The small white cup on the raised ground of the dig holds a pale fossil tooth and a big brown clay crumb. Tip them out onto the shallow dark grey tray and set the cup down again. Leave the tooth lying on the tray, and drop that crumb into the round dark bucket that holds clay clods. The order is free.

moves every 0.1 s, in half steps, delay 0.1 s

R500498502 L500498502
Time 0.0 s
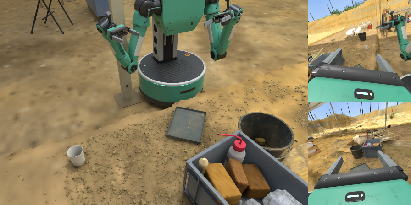C540 R471622523576508435435499424110e455700590 L584616557425508434442542570110e622698626

hold
R502496502500498498500
R506490501499494496500
R513486502501490492500e491496498
R516482501502486487500e486494499
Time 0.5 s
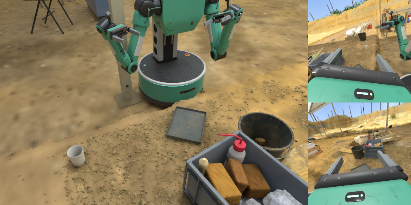C540 R471621523578506437437500422110e455700590 L584616557425508434442542570110e622698626

R519476503503480483500e483494497
R521470502505476481500e482492491
R521466504506474479500e480490491
R521462504507470474500e478490490
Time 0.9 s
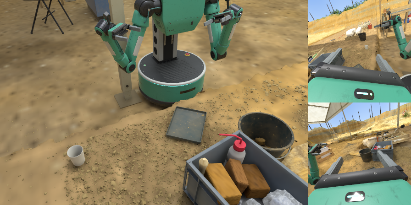C540 R475616523586497450450510414110e452699589 L584615557425508434442542570110e622698626

R521460504511466470500e475488488
R519456503516464467500e473486487
R512452500522460463500e469482487
R508448497528458462500e467480486
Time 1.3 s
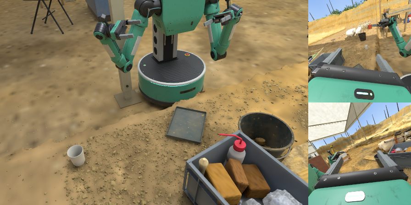C540 R480608523594481471477527407110e446696587 L584616557425508434442542570110e622698625

R500448490531456460500e467478484
R494448479537454459500e465478484
R486450466545454457500e463474485
R479452451553454456500e463472485
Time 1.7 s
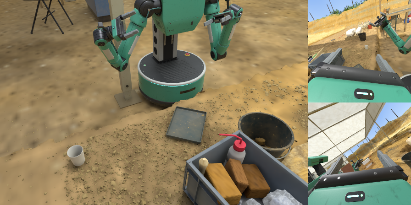C540 R479597519590457494519550416110e439691583 L584616557425508434442542570110e622698626

R474460434559452455500e463472485
R470470414565454454500e462468483
R466484394571456454500e461466485
R463502377577456455500e461464485
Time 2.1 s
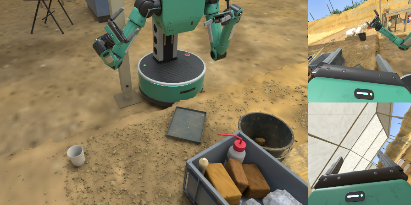C540 R473590504571430497562565457110e430685580 L584616557425508434442542570110e622698626

R462524361583458456500e460462483
R462548346588462457500e460458483
R462576336592468459500e462456483
R462606326594478460500e463454478
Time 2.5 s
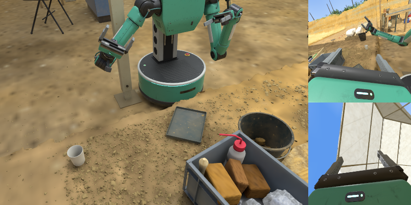C540 R465597473551420469586548516110e422677576 L584615557425508434442542570110e622698626

R462642316598494468500e468450469
R463680310599514484500e476446458
R457708323598528504500e483444450
R451720356594532523500e487444450
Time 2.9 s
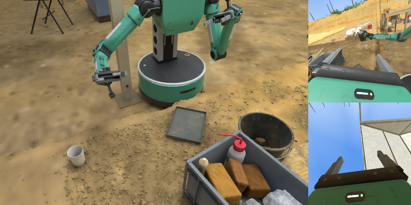C540 R456631434536450421593510536110e415666569 L584615557425508434442542570110e622698626

R458704404581526544500e489442451
R484664448561512568500
R516614479537498591500
R531576494517486605500e499456464
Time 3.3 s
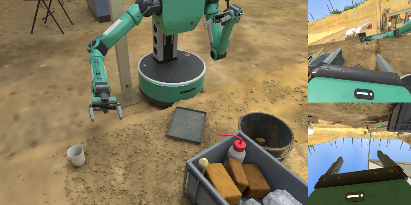C540 R450670416529508405591527530110e412653559 L584616557425508434442542570110e622698626

R529560503508478608500e498454468
R512552510503476605500e494448469
R490548514502476601500e492448477
R470544516504476599500
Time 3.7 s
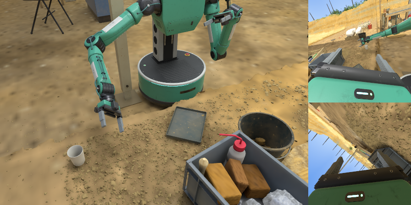C540 R454684417525536410542580543110e411644553 L584616557425508434442542570110e622698626

R456538516506478597500
R444532518504480591500
R437526520505480584500e491460494
R426520520509482580500e491458494
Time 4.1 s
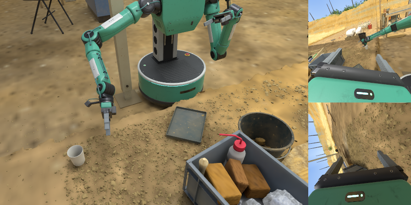C540 R444692420508551414475584548110e409635550 L584616557425508434442542570110e622698626

R424512520510484575500e493464493
R425512522509486570500e492472499
R427506522510486563500e492476501
R431502523510488557500e492478503
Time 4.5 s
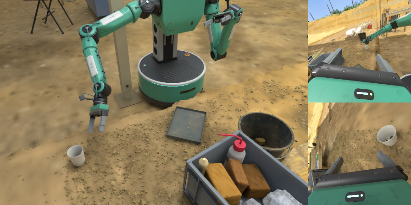C540 R428696424489556418431555547110e407627550 L584616557425508434442542570110e622698626

R433498522510490553500e492480503
R439498521509492547500e493484505
R446496518507494539500e496488501
R454494517508494533500
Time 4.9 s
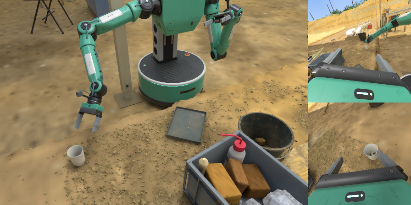C540 R414696428474555421413522544110e405622551 L584616557425508434442542570110e622698625

R462494515507496527500
R470496514506498521500
R479496510503498516500
R489494506502498510500
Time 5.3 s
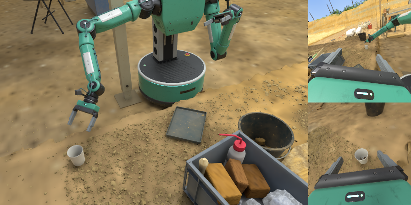C540 R407696431466554423409503542110e404620553 L584616557425508434442542570110e622698626

R494496503
hold
hold
hold
hold
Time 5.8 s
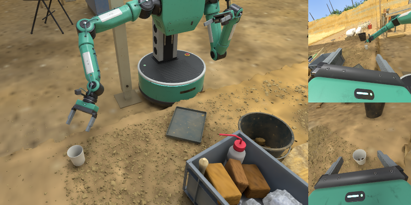C540 R406695431465553423409500541110e404620553 L584616557425508434442542570110e622698626

hold
R500496502
R502494502
hold
R500494502
hold
R500496502
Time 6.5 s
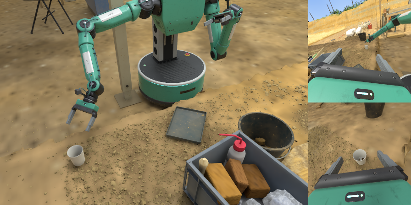C540 R406695432465553423409500541110e403620553 L584616557425508434442542570110e622698626

R502500502 L500502502
R502510502e503512495 L500512502e500514500
R500528502e503528495 L500530502e500532498
R500542500e502544498 L502544502e498546502
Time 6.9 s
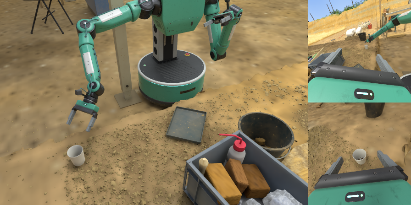C540 R406697432465553423409500541110e404620553 L584618557425508434442542570110e622699626

R500550500e503550495 L502552502e496550511
R500546502e504548497 L500548502e498546509
R500540502e502546498 L500544502e498544502
R498536502e500544500 L500538502e500542498
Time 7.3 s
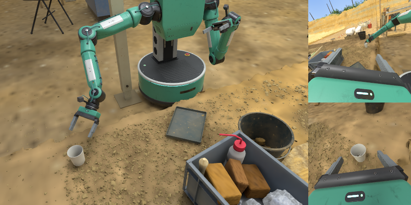C540 R406708432465553423409500541110e404630552 L584628557425508434442542570110e621709628

R500532500e500540500 L500534502e502538491
R500518500e498532500 L500520502e507528482
hold
hold
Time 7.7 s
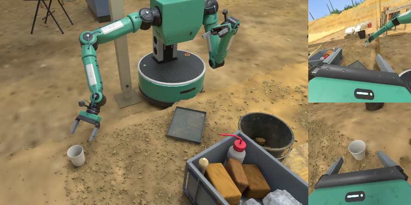C540 R406714432465553423409500541110e404638553 L584634557425508434442542570110e622716626

hold
hold
hold
R501510492500500500497
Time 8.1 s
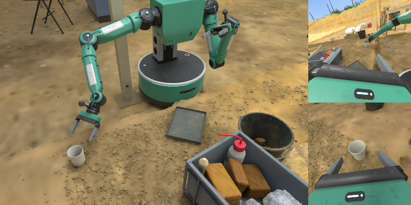C540 R406714432465553423409500541110e404638553 L584634557425508434442542570110e622717626

R498524480
R496544466500500500497
R494554454
R488558447500500500497
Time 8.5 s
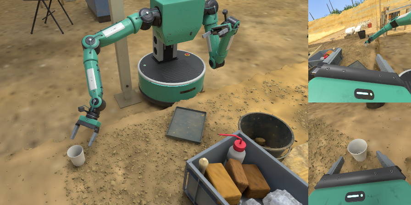C540 R405720426465553423409500541104e407642549 L584634557425508434442542570110e622717626

R484552448
R481542453500500500497
R482534459
R486520470498500500497
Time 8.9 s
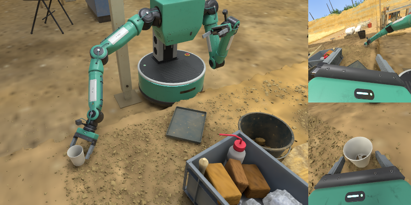C540 R402731415466554423409500541098e419653539 L584634557425508434442542570110e622717626

R493508483
R495500493500500500497
R500498498500500500500
R500496500500502500497
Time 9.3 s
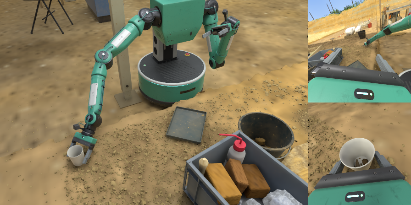C540 R400734412466553423409500541092e426658535 L584634557425508434442542570110e622717626

R500496502
R500496502498500500497
hold
R500496502500500500497
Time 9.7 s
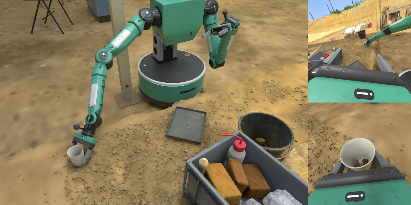C540 R400734412465553423409500541086e426658535 L584634557425508434442542570110e622717626

hold
R500496502500500500497
hold
R500496502500500500497
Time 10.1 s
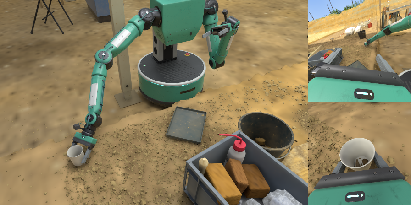C540 R400734412465553423409500541080e426658535 L584634557425508434442542570110e622717626

hold
R500496500500500500497
hold
R502496502500500500497
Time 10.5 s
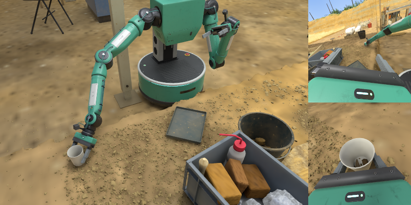C540 R400734412465553423409500541074e426658535 L584634557425508434442542570110e622717626

hold
R500496502498500500497
hold
R500496502500500500497
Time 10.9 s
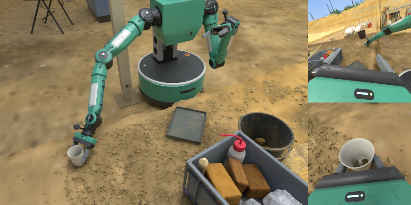C540 R400734412465553423409500541069e426658535 L584634557425508434442542570110e622717626

hold
hold
R500496500500500500497
hold
hold
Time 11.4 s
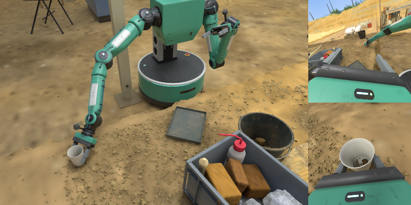C540 R400734412465553423409500541068e426658535 L584634557425508434442542570110e622717626

hold
R507482503
R513466506497500496500
R526448509497502492500
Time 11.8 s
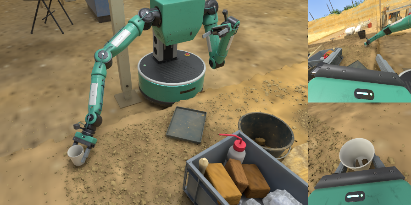C540 R401731412466553422409501541068e424656536 L584634557425508434442542570110e622717626

R543442514496502489500
R569452520495502485500
R586470527495502485500
R601488530495502485500
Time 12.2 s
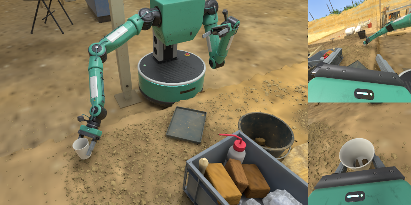C540 R412723415469554422410510543068e417650540 L584634557425508434442542570110e622717626

R605494531495502485500
R607496531495502483500
R607496531493500483500
R608498533495500485500e509508492
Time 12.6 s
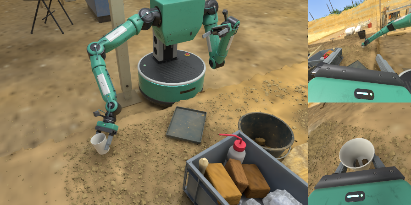C540 R434722421474554420413522543068e415650542 L584634557425508434442542570110e622717626

R608498533495502485500e513512492
R607496531495502485500e516514489
R608500533495502485500
R609496531495502483500
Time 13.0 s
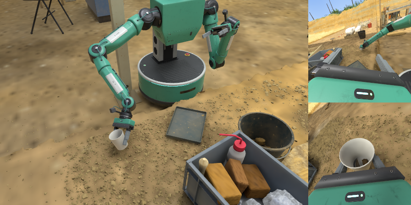C540 R457722428479554418416534543068e417652541 L584634557425508434442542570110e622717626

R608498533495502483500
R608498533493502485500
R608498533493502485500
R605498531495502485500
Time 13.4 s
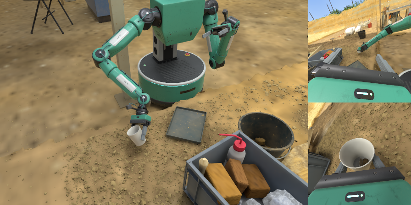C540 R480722434484552416422545543068e422657538 L584634557425508434442542570110e622717625

R605496531495502485500
R608498533495502485500e547532481
R610498533495502483500e553532480
R610496533495502483500
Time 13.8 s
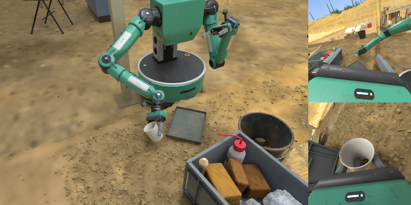C540 R503722441489551415428556542068e431664534 L584634557425508434442542570110e622717625

R608496533495502485500
R605498531493502485500
R608498533493502485500
R608498533495502485500
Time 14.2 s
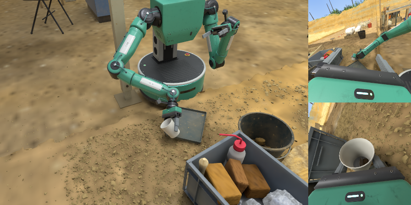C540 R525721447493548413436566541068e443672531 L584634557425508434442542570110e622717626

R606496533495502483500e574534491
R605498531495502483500e576532492
R605500531493502483500e581534497
R603502532492502481500e580534504
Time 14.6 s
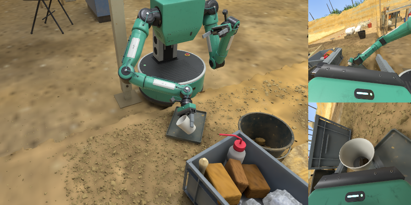C540 R548721454498545411446574539068e458680529 L584634557425508434442542570110e622717625

R593504530492502479500
R571502521495502483500
R545502514496502489500
R521498506
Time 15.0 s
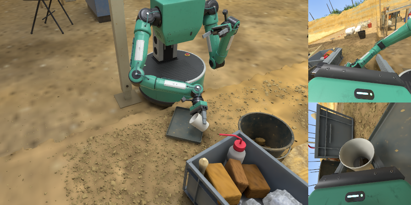C540 R565722459502541409457582536068e473686530 L585634557425508434442542570110e622717625

R507498503500500498500
hold
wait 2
R498498500
hold
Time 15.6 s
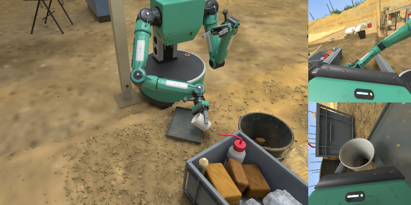C540 R567722459502541409458583536068e476687530 L585634557425508434442542570110e622717625

R498498500
hold
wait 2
R500498500500510476500
R500498500501522451500
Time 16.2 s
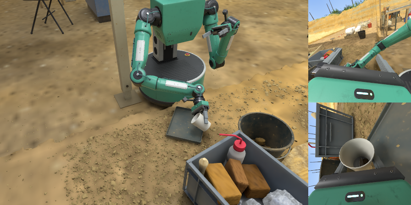C540 R567722459502541409458583536068e475687530 L585634557425508434442542570110e622717625

R500500502501532431500
R500498502501538418500
R498498502502540412500e509542539
R498496500502540412500
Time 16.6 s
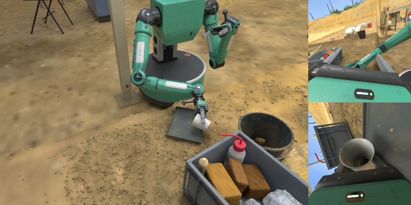C540 R567723459502541409507591541068e477695537 L585634557425508434442542570110e622717625

R498498500502536420500
R500500502500530433500
R500498500500524447500
R500498502502520455500
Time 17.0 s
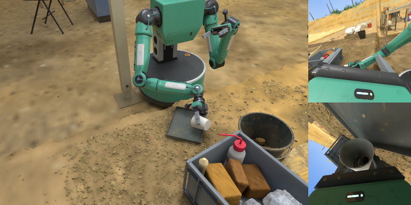C540 R567723459503541409565569532068e479703545 L585634557425508434442542570110e622717625

R498498500501518459500e510514519
R500496502499516464500
R500496500501514471500
R500498502500510478500
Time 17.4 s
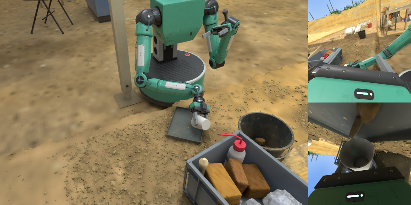C540 R567722459503540409587545522068e481706550 L585634557425508434442542570110e622717626

R500498500500506488500
hold
hold
hold
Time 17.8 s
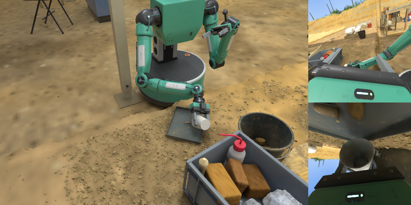C540 R567723459503541409592535518068e482708552 L585634557425508434442542570110e622717626

R500486500499494514500
R500476500498484533500
R500478500498472557500
R500490502498464578500e479460451
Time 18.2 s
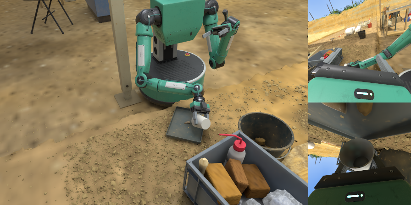C540 R567720459503540409586545522068e481706549 L585634557425508434442542570110e622717626

R500496500498460588500e480454447
R500498500496460590500
R500498500496460590500
R500496500496460590500
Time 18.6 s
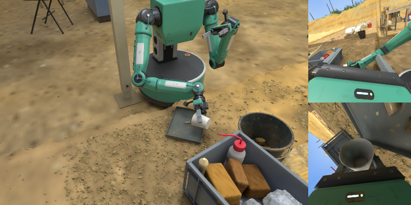C540 R567720459503541409537585539068e477698539 L585634557425508434442542570110e622717625

R498496500498460590500e492448455
R498498500499462586500
R485496497501474559500
R468498492503488528500
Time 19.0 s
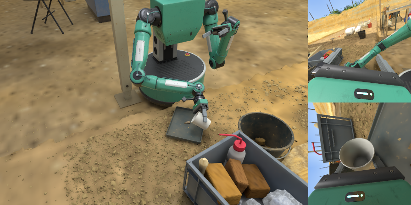C540 R567719459502540409467587538068e475687531 L585634557425508434442542570110e622717626

R440496483505496517500
R416496477508498519500
R401496471508498519500
R395498471506498519500
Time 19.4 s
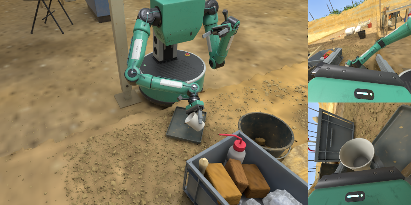C540 R555719456499544410449577538068e466683529 L585634557425508434442542570110e622717626

R393498469506498519500e423460500
R393498469505498517500
R391496469505498517500
R393496469505498517500
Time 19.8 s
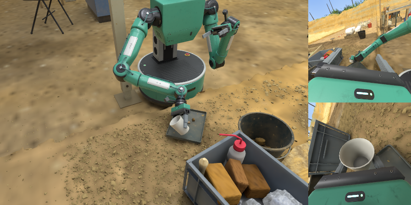C540 R533720449495548412439568541068e449675529 L585634557425508434442542570110e622717626

R392496467505498517500
R393496469505498517500
R393496469505498517500
R393498469505498517500e450458513
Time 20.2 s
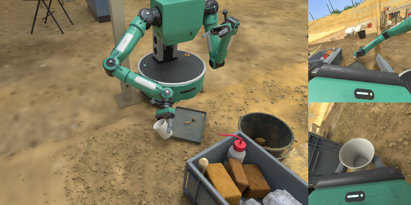C540 R510720443490550414430558542068e436667533 L584634557425508434442542570110e622717625

R393498469505498517500
R393496469505498517500
R393496471505498517500
R393496469505498517500
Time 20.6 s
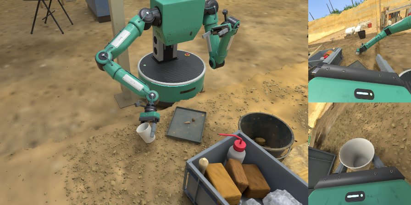C540 R487720436485552416423546543068e425659536 L584634557425508434442542570110e622717626

R393496469505498517500
R393496469505498517500
R393496471505498517500
R393496471505498517500
